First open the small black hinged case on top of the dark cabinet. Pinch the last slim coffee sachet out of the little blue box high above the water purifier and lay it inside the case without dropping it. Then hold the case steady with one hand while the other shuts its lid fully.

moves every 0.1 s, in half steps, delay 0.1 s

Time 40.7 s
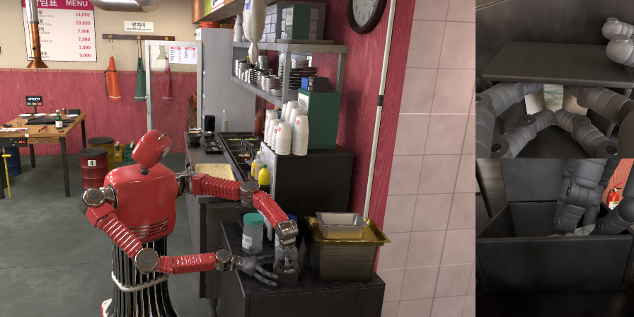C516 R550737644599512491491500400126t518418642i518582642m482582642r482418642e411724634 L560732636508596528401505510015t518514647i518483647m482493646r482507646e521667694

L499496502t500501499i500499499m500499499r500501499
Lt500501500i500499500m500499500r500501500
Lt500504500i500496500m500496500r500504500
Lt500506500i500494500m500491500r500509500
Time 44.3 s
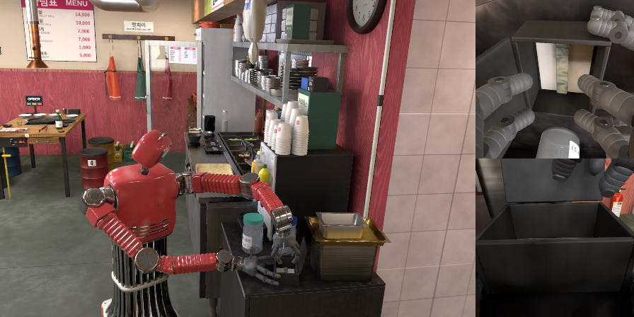C516 R551736643599512494494500400126t518429646i518575646m482574646r482426646e412723634 L561716636521593530402519512039t518527647i518472647m482473647r482527647e521657696

Rt500496499i500497502m500497502r500503502 L511458495508506464500
Rt500502502i500489505m500490505r500510505 L511456495507506461500
Rt500510504i500480506m500483506r500518507 L511458495507506461500
Rt500510503i500481505m500482505r500520506 L511458495506506463500
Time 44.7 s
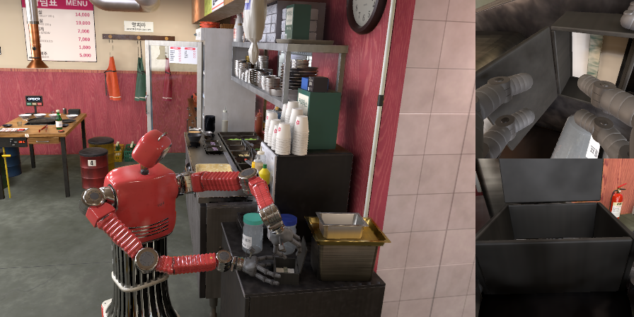C516 R551736643599512494493500400126t518425646i518572647m482571647r482426646e412723634 L564707634546583532411543517039t518527647i518472647m482473647r482527647e520652696

Rr500521506 L512460493507504466500
Rt500508502i500484504r500520505 L513464495505504467500
L527478496504504476500
L538492497503502485500
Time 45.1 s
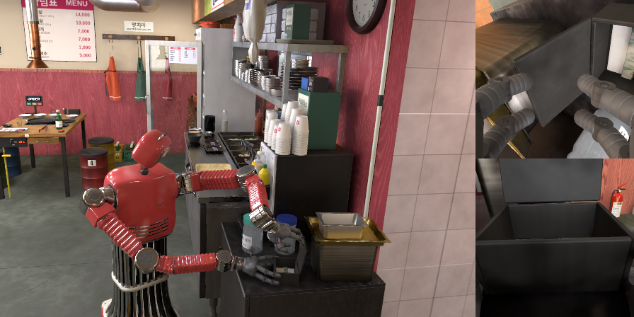C516 R551736643599512494494500400126t518427646i518571647m482570648r482427646e412723633 L567700633566568533425562522039t518527647i518473647m482473647r482527647e518648694

L542508499
L534518499
L523528501
L512532501
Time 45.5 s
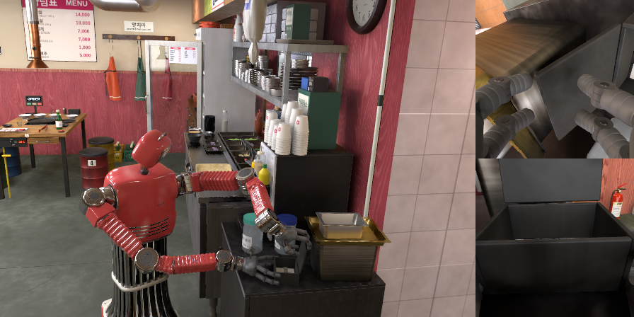C516 R551736643599512494494500400126t518427646i518571647m482570648r482427646e412723633 L576702633569564534428565523039t518527647i518473647m482473647r482527647e517650692

L503528499
L499520502
L496508502500498500500
L492494504501494503500
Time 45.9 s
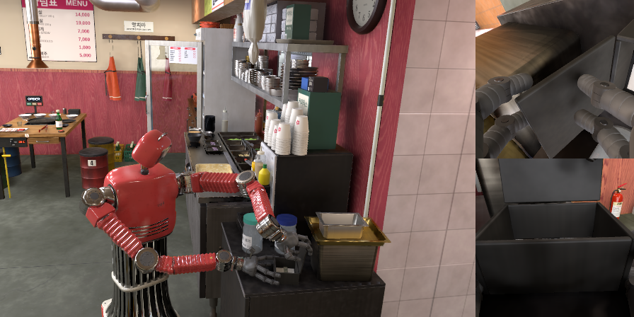C516 R551736643599512494494500400126t518427646i518571647m482570648r482427646e412723633 L576708632569564534428565523039t518527647i518473647m482473647r482527647e518654691

L485482504502488508500
L478476507501482513500t500501500i500499500m500498500r500501500
L472472510500474517500t500505500i500495500m500495500r500505500
L469470513501470520500t500508500i500492500m500492500r500508500
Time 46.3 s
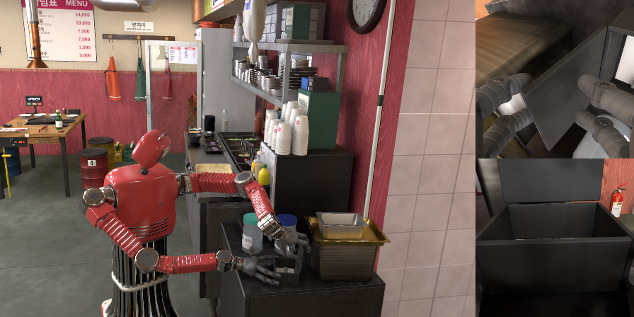C516 R551736643599512494494500400126t518427646i518571647m482570648r482427646e412723633 L573705634560568541422560516040t518528647i518472647m482472647r482528647e516654689

L470478516499472519500t500510500i500490500m500490500r500511500
L470488518499474519500t500511500i500489500m500489500r500511500
L474500524498474518500t500511500i500488500m500488500r500512500
L476508525498474518500t500509500i500490500m500489500r500510500
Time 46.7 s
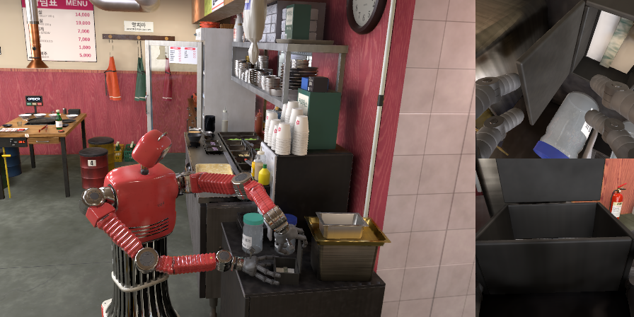C516 R551736643599512494494500400126t518427646i518571647m482570648r482427646e412723633 L566702637541576551412548499064t518541647i518461647m482461647r482539647e513654684

L475516529496472517500m500493500
L476522527496474517500e507510507
L477528526495476514500e509504511
L479534527495480514500
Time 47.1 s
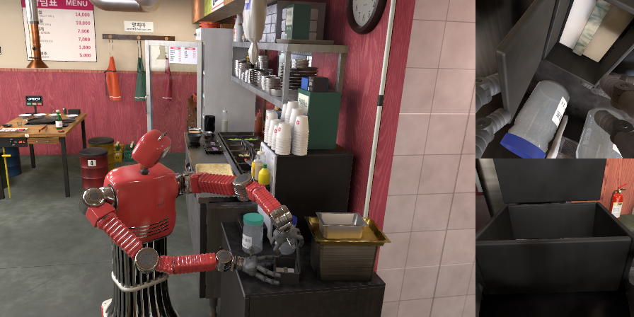C516 R551736644599512494494499400126t518426645i518570647m482570648r482427646e412723633 L561705642522581554409538481079t518547647i518452647m482449646r482547647e514655685

L485548529494484515500m500505502
L490560529492490519500i500502500m500508504
L494570527492494519500m500509505e527518535
L493546517493496514500m500504502e516506526
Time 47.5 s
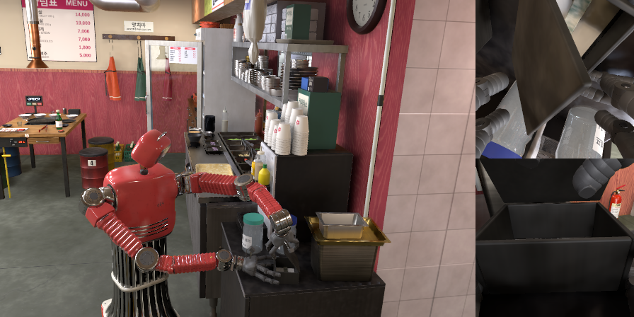C516 R551736644599512493493499400126t519426645i518570647m482570648r482427646e412723634 L557714646511583555409531472080t518547647i518452647m482451647r482547647e516657688

L485520504m500500499
L489524502497500505500
L493524503498500506500
L492518502498500506500m500499500
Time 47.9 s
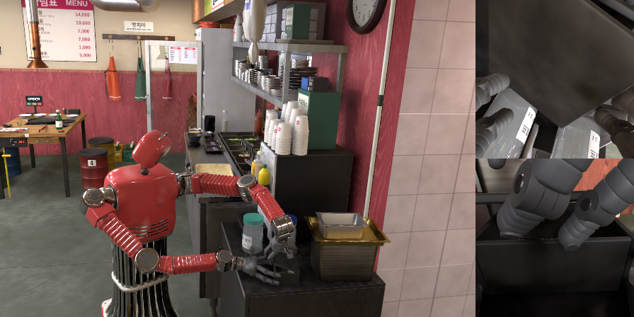C516 R551736643599512494494500400126t518426645i518570647m482570648r482427646e412723633 L554721647507585552408525471080t518548647i518452647m482453646r482547647e519659691

L493514503496500509500
L493512503495500511500
L493508503495500511500
Rt500508503i500485504m500484504r500521506 L492502502497500508500
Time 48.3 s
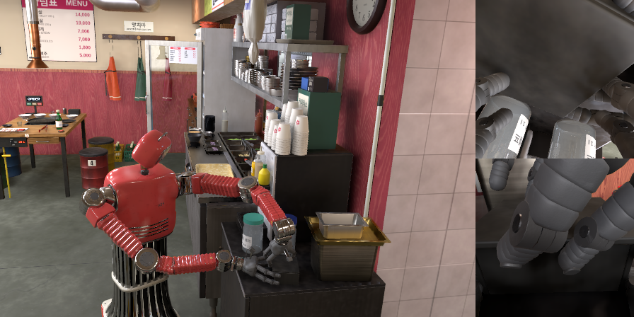C516 R551736643599512494494500400126t518426645i518570647m482570648r482427646e412723633 L553724648501586550406519470080t518548647i518452647m482452646r482547647e520661692

L494502501498500506500
hold
L499502502i500504501
Li500505501
